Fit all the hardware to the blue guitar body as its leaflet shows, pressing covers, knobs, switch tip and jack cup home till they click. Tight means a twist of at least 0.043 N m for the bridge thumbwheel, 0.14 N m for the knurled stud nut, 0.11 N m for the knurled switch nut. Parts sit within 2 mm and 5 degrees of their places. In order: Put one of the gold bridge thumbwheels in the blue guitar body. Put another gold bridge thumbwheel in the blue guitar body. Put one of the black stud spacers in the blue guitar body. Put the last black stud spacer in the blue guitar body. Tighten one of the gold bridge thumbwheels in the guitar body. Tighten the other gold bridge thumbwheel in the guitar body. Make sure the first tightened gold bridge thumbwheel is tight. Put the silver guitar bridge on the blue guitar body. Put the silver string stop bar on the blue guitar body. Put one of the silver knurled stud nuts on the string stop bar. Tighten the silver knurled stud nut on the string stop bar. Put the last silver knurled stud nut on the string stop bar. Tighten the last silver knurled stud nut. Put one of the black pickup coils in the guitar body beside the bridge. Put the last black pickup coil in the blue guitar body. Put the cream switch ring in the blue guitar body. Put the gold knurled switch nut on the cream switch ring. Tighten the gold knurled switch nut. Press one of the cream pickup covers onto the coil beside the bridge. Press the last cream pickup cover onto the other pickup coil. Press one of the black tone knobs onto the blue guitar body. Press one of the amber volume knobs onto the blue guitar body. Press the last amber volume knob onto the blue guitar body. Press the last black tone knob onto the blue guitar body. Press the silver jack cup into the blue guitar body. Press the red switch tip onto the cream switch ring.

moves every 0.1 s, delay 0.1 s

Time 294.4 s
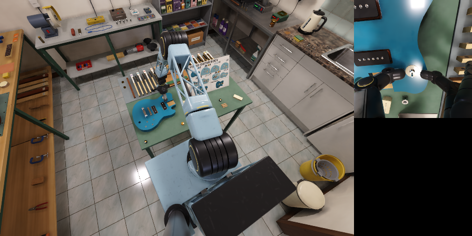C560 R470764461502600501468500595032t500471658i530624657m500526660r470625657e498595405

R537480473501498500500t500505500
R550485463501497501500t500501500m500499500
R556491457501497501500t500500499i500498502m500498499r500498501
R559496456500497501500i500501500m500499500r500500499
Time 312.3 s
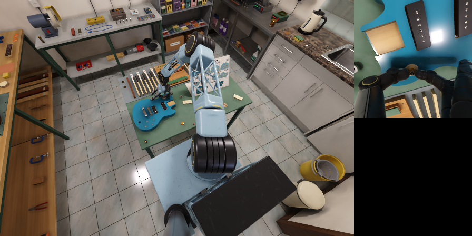C560 R469764461491600500401491505011t500480657i530617664m500515660r470613666e525603411

R500500500500548500500
R500500500500548500500
R500500500499550500500t500502500
R500500499499552499500
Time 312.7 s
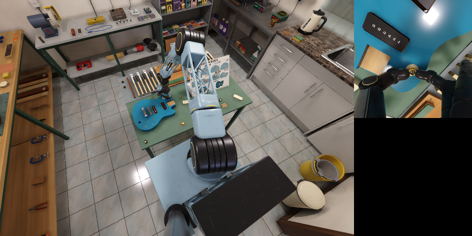C560 R469764461492600506426491567011t500480657i530618663m500515660r470613666e510597408

R500500499500553499500
R500500500500554499500
R500500500500555500500
R500500500500556499500
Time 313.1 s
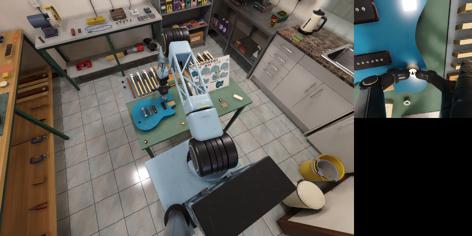C560 R470764461498600508493492599011t500481658i530618663m500515660r470613666e493594403

R500500500500557499500
R500500500500558499500
R500500500500558500500e468508487
R500500500500557499500
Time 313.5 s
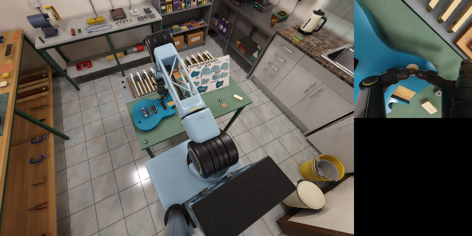C560 R470764461505600506569492572011t500480658i530618663m500515660r470613666e478597398

R500501500500556499500
R500501500500556499500
R500501500500555500500
R500501500500555500500e485512493
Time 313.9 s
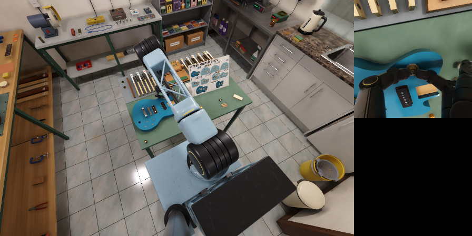C560 R470764461508600500600492500012t500480658i530618663m500515660r470613666e468602393

R500501500500555499500
R500501500500555499500
R500500500500554500500
R500500500500540500500t500501499m500498499
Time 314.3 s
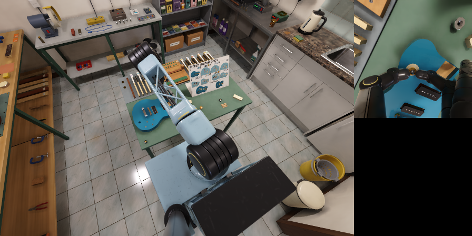C560 R470765461506600494570492429012t500481658i530618663m500516660r470613666e463607391

R500500500499521500500t500499500m500499500
R500500500500492500500m500501500
R501500500500466500500t500498500
R501500500500450500500m500502500
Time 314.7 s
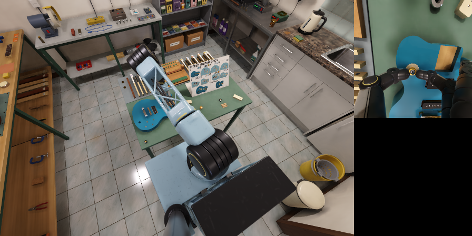C560 R470765461505600493559491419013t500480658i530618663m500516660r470613666e463607391

R501500500500446500500t500497500i500502498m500504500r500504497
R500500499500446500500t500499500i500504496m500503500r500507495
R500500499500445500500i500505495r500509493
R500500500500444500500i500505496r500507494
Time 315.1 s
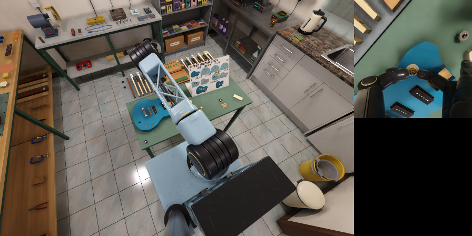C560 R470765461508600498598491482018t500478658i530620661m500519660r470618662e468602393

R500500501501444500500i500504497r500505496
R500500500500445501500
R500499500500444501500e532486513
R501500499500443500500
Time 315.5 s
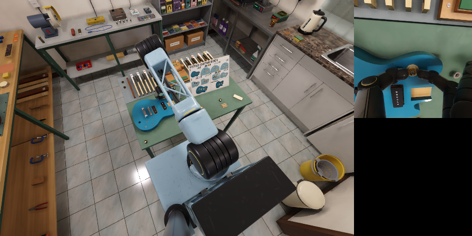C560 R470765461507600504581492558018t500478658i530625657m500520660r470624657e477597397

R500499500500442500500
R499499500500442500500
R500500500500442501500
R501501500500444501500
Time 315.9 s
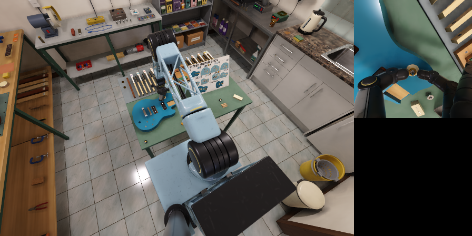C560 R470765461501600509511491599018t500478658i530625657m500520660r470624657e491595403

R501500500499445501500
R500500500499446500500e547508514
R501500500500447500500
R501500500500449501500
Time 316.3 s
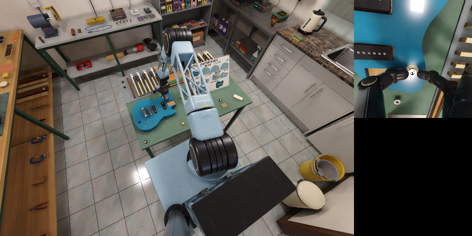C560 R469765461495600506437492577018t500478658i530625657m500520660r470624657e509597408

R501500499500450501500
R500500500500451501500
R500501500499453500500
R500500501500454500500
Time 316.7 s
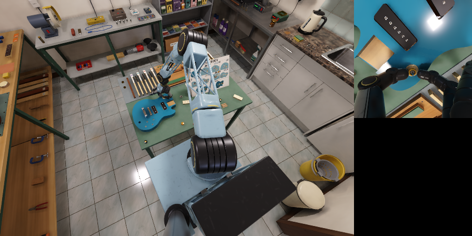C560 R469765461491600502402491517018t500478658i530625657m500520660r470624657e524603411

R500501499500454500500e532523504
R500500499500454501500
R501500500499455500500
R500500500500455500500
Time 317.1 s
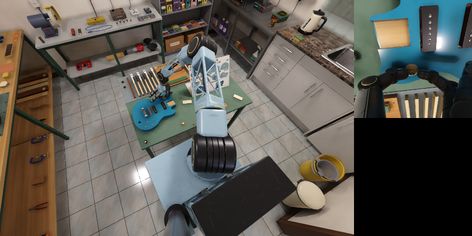C560 R469764460492600496412491453018t500478658i530625657m500520660r470624657e535611412

R499500500500455500500
R500500499500455500500e510518501
R501500500500455500500
R500501500500454500500
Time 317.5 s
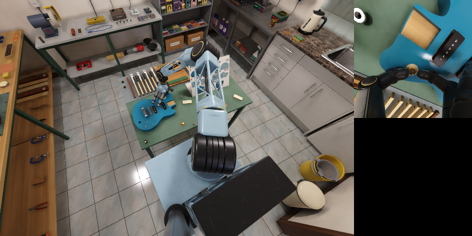C560 R470764460496600492459491409018t500478658i530625657m500520660r470624657e539618412

R499501499500454500500e503513500
R499500499500453500500
R501500500500458500500t500503500m500497500
R500499501501473500500t500501500m500494500
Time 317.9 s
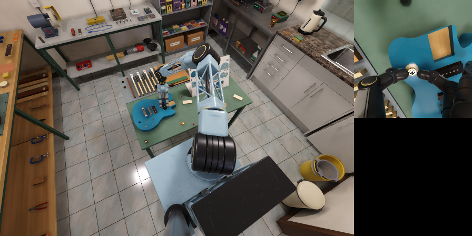C560 R470764460501600491523491403018t500478658i530625657m500520660r470624657e539622412

R499500500501488500500
Rt500499500m500494500
Rt500501499m500498498
Ri500497502m500498498r500495504
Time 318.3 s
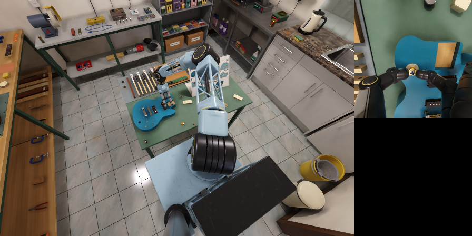C560 R469764460503600492540491409013t500479658i530625657m500515661r470624657e539621412

Ri500496504r500494505
R500500500500506500500i500496504r500493506
R500500500499523500500i500493505r500494505
R500500500499540500500i500496503r500495504
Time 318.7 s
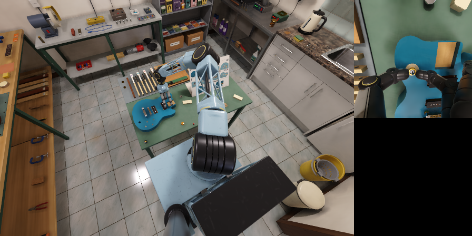C560 R469764460502600492534491406012t500480658i530621660m500515660r470618662e539621412

R500500500500548500500i500499501
R500500500500549500500e472468499
R500500500500549500500t500501500m500497499r500499501
R499499501500550500500
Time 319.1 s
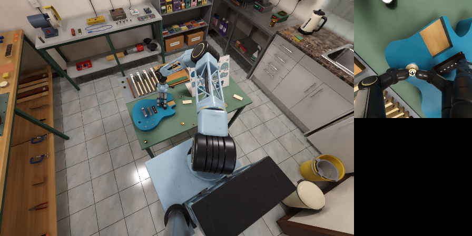C560 R469764460497600491469491405012t500479657i530617664m500515660r470614665e530611412

R501500499499550500500
R502500500499549500500r500501499
R500500500500549500500t500502499r500502498
R499500500500549500500
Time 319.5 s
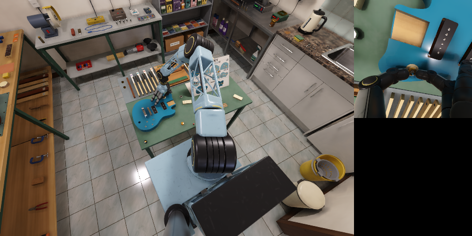C560 R469764460492600495415491449012t500480658i530618663m500516660r470614666e525605411

R500501500500550500500r500499500
R500501499500551500500r500497502
R500500499500552500500
R500500499499552500500r500499501
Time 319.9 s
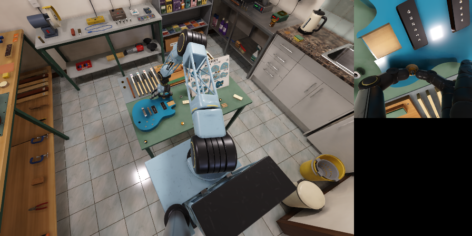C560 R469764461491600502402490518012t500480658i530618663m500515660r470614666e513598409

R500500500499553500500
R500500500500554499500
R500500500500556499500
R500500500500557499500
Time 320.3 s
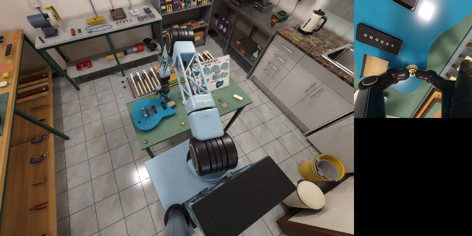C560 R469764461494600507443491581011t500480657i530618663m500515660r470613666e497594404

R500500500500558500500
R500500500500558499500
R500500499500558499500e460505484
R500500499500557499500
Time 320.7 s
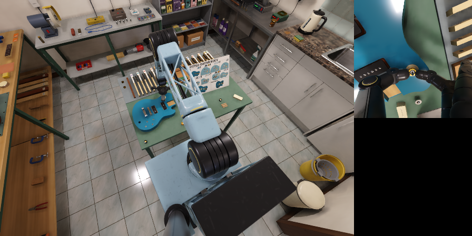C560 R470764461501600508522492597012t500480657i530618663m500515660r470613666e480595398

R500501499500556500500
R500501500500555500500
R500501500500554499500
R500501499500553499500
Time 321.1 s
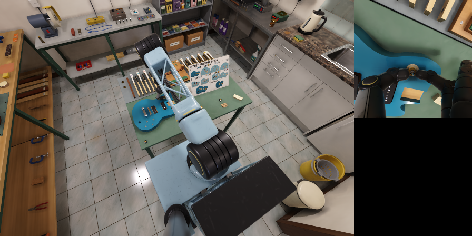C560 R470765461506600504585492552012t500480658i530618663m500515660r470613666e468600393

R500501499500551500500
R500501499500551500500
R500500500500551500500
R500501500499551499500
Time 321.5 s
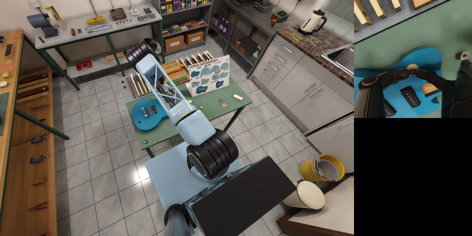C560 R470765461508600498598492481012t500480658i530618663m500515660r470613666e460606389

R500501500499551500500
R500501500500551500500
R500500499500542500500t500501500m500498499
R500500500500525499500t500501500m500499500
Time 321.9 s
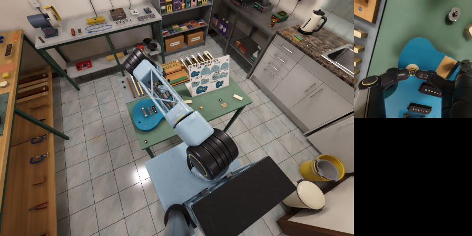C560 R470765461504600493560492421012t500480657i530618663m500515660r470613666e457611387

R500501500500501500500t500499500m500501500
R500501500500474500500m500501500
R501500500500456500500t500498500m500502500
R500500500500449500500t500498500m500502500
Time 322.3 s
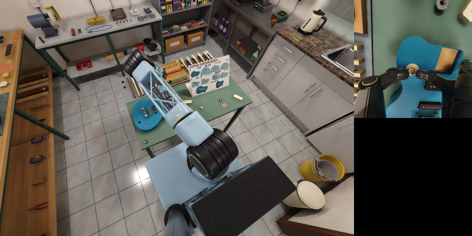C560 R470765460505600493568491427014t500479658i530618663m500516660r470613666e458610388

R500499500501448500500i500501499m500503500r500501499
R500500500500449500500t500499500i500504497r500506495
R501499501500449500500t500501500i500505496r500509493
R500500500500448500500i500505495r500509493
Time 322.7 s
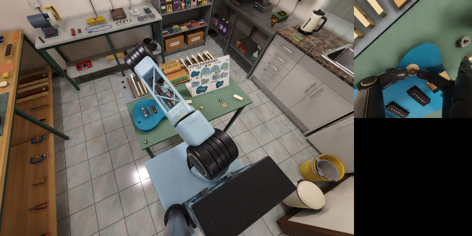C560 R470765461508600499599492491018t500478658i530619662m500519660r470616664e462605390

R500500500500448500500i500504496r500506495
R500499499500447500500i500504497r500503497
R501499500500447500500r500502498
R500499500500447501500
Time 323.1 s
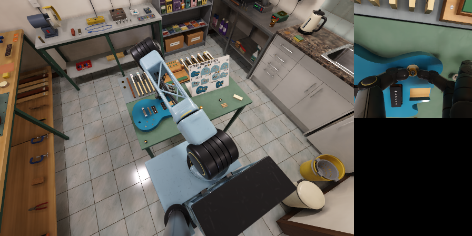C560 R470765461507600505578491562017t500479658i530622659m500519660r470623658e471598394

R500500500500447501500
R500500500500446501500t500499500
R500500501500444501500
R501500500500443501500
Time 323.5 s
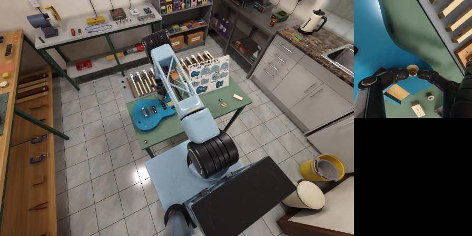C560 R470765461501600508513492599017t500478658i530625657m500519660r470624657e486595401

R501500499500443500500
R500500499500443500500
R500500500500444501500
R501500500499446501500
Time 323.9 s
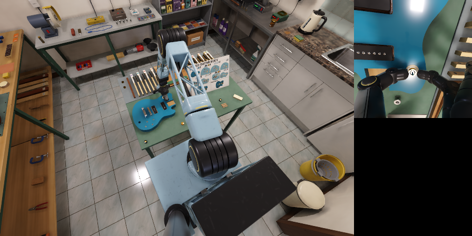C560 R469765461495600507436491576018t500478658i530625657m500519660r470624657e503595406

R502500500499447500500
R500500500500448500500
R500500500500448501500
R501501499499449501500
